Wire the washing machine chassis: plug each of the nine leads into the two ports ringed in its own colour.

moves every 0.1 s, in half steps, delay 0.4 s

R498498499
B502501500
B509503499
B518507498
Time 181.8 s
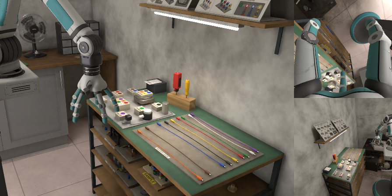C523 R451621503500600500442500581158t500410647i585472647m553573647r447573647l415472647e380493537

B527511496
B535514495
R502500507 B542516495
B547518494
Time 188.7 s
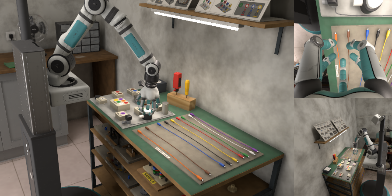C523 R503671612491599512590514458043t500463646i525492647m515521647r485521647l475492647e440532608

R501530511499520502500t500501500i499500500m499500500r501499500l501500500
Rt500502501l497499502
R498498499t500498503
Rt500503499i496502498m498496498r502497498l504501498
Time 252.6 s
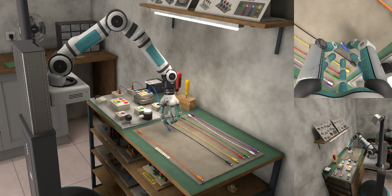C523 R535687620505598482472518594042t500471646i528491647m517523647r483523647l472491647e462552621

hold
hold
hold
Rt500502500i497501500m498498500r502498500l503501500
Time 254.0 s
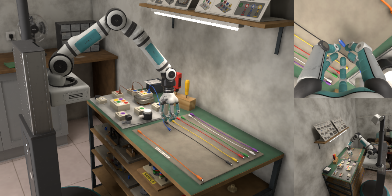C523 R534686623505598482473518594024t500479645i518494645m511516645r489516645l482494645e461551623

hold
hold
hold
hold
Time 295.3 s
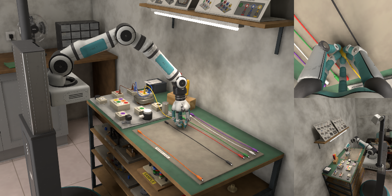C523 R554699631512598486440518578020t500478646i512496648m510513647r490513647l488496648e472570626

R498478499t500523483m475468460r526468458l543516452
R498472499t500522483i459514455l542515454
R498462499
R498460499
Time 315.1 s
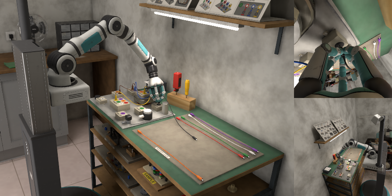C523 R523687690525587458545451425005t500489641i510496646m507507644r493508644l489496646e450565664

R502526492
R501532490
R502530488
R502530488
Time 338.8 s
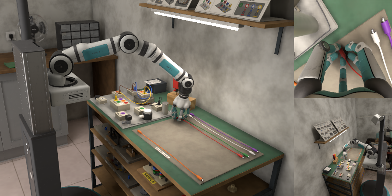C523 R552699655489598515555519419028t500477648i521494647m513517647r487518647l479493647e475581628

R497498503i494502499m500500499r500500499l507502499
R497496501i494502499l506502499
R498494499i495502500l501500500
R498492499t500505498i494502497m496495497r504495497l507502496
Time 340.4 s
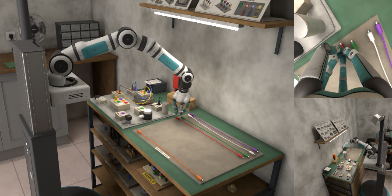C523 R551690656489598515555519419013t500483647i507497650m508511647r492511647l493497651e473574629

Rt500507499m495493499r505492500
Rt500508498
R499498497t500507496i490504495m492489494r508489494l510503495
Rt500508495m491488494r509488494
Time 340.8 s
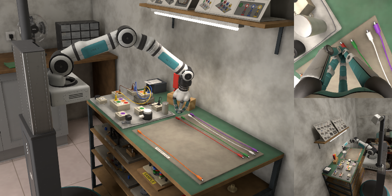C523 R551689656489598515555519419009t500486648i507497651m507510650r493510648l493498651e473573629

Rt500507496l509503495
Ri491503495
Rm491489494l508503496
Rt500506496i493503496m492490494r508491494l507503496
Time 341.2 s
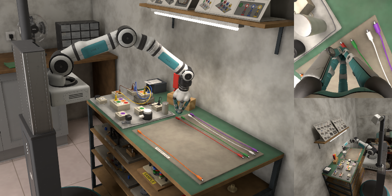C523 R551688656489598515555519419007t500488649i507498651m506509652r494509652l493498651e473573628

Rt500498497i503500499m497498498r503498497l497500499
Rt500487498i516496498m505510497r494512499l484496498
Rt500484498i525494498m509517497r491516496l475494498
Ri521496497m508515495r490517497l479495497
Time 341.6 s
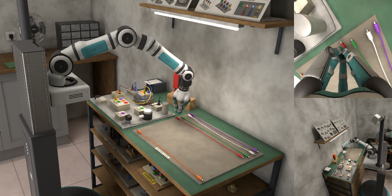C523 R551688656489598515555519419006t500488649i507497650m506508652r494508652l493497650e473573628

Rt500493500i513497498m508512497r493510497
Rl495499499
Ri501499500l499500500
R498494499m502501500r499500499
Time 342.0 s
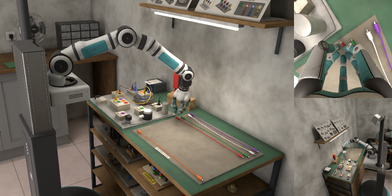C523 R551688656489598515555519419026t500474646i521493648m509515649r490517649l479493648e473573628

R496488501
R496484501i499500500l501500500
R501486496t500501500r499500500
R506492489i499500500m501500500l501500500
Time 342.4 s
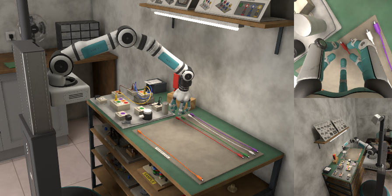C523 R551688656489598515555519419041t500470647i529491647m515524647r484524647l471491647e473573628

R507496485
R504496487501500498500
R502496492
hold
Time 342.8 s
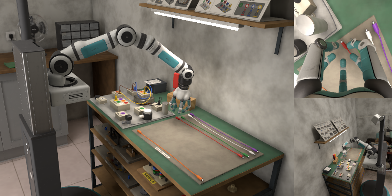C523 R551686655489598515555519419042t500471647i528491647m516524647r484523646l472491647e472572628

R498498499
hold
hold
hold
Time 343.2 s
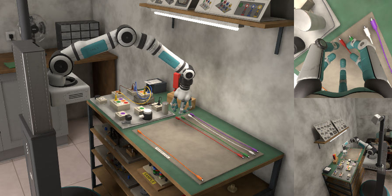C523 R552686653490598515555518419042t500471646i528491647m517524647r483523646l472491647e472572627

hold
R497498501
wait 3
Rt500503500i497501500m498497500r501498500l503501500
Rt500505500i495502500m497495500r502496500l505501500
Ri495502500
Rt500505500i494502500m497496500r503496500l505501500
Rt500502499i496501498m498497498r502498499l503501498
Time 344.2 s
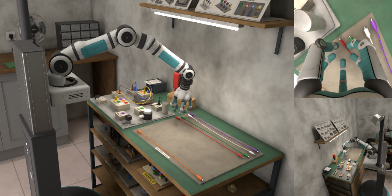C523 R552686654490598515555518419042t500471646i528491647m517524647r483523646l472491647e472572627

Rt500510496i486504493m491488493r508489494l514505493
Rt500501500i499500500m500499500r501499500l502501500
Rt500504499i494502498m496495498r504495498l505502498
Rt500496502i506498503m504505503r497505503l494498503
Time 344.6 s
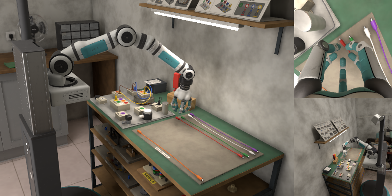C523 R552686654490598515555518419032t500476647i523493647m514519647r485520646l477492647e472572627

Ri504499502r498503502l496499502
hold
Rr499501501
hold
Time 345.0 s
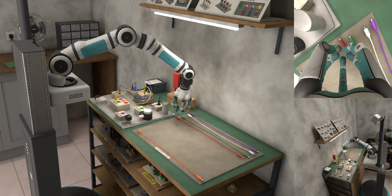C523 R552686654490598515555518419019t500481645i516495644m510513645r490514644l484495644e472572627

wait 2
R497526503500498500500
R496554507
R494556505499498502500
R497538501
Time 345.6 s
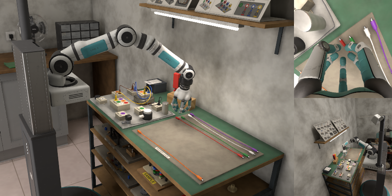C523 R552686654490598515555518419027t500478646i520493647m513517646r487518647l480494646e472572627

R498524499
R498518499
R498510499
R498504499
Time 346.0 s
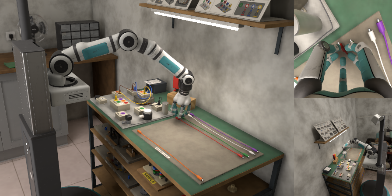C523 R552695655489598515556519419027t500478646i520493647m513517646r487518647l480494646e474578628

R496502501
R495502503
R494502505t500500501
R494502506
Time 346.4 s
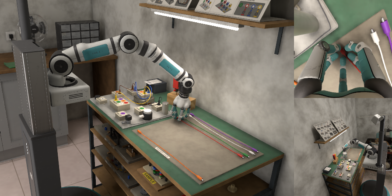C523 R552699655489598515556519419027t500478646i520493647m513517646r487518647l480494646e475581628

hold
Rt500497502
hold
hold
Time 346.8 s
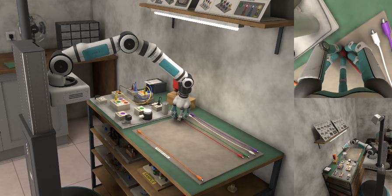C523 R551699655489598515556519419026t500480646i520493647m513517646r487518647l480494646e475581629

hold
R496500501t500499500i497501500m499498500r502498500l502500500
R493500502t500501500i495501500m498497500r503496500l504501500
R492500504m497497500r503496500
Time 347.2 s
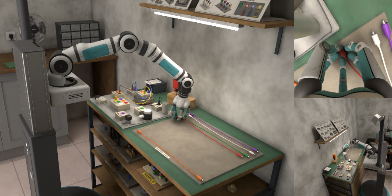C523 R551699656489598515556519419027t500479647i520493647m513517646r487518647l480494646e475581629

R494500505i495502500m497497500r503496500l504501500
R495498503t500499500i495502500m497496500r503495500l504501500
R495498503i495502500r500499500l504501500
R497496503i495502500m501500500l505502500
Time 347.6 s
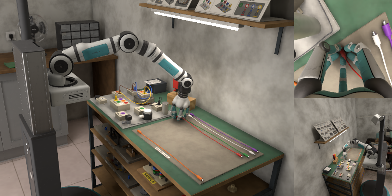C523 R551699656489598515556519419023t500480646i518494647m512516646r489516647l482494646e475580629

R497494501i494502499l505502500
R498492499i499500499l505502500
R499490497t500506497i489503493m493491494r508490494l510503494
R499488497t500520489i472509477m482475480r519475479l527508478
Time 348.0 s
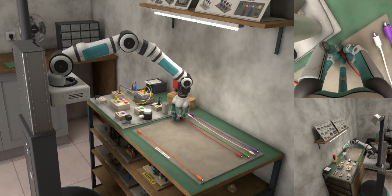C523 R550699657489598515556519419019t500480646i513496647m510513647r490513648l486495647e475580629

R498484499t500530478i459513459m474465462r526465461l539512459
R498478499t500527479i457515452m473466458r527466457l541515454
R498470499t500520484i457515452
R498462499t500519485
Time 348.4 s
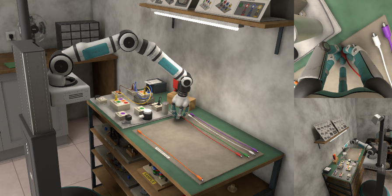C523 R550698657489598515556519419016t500483645i511496647m510512646r491512646l489496647e475579630

R498460499i458515454
R498472499m473469459l539514456
Rt500518486
hold
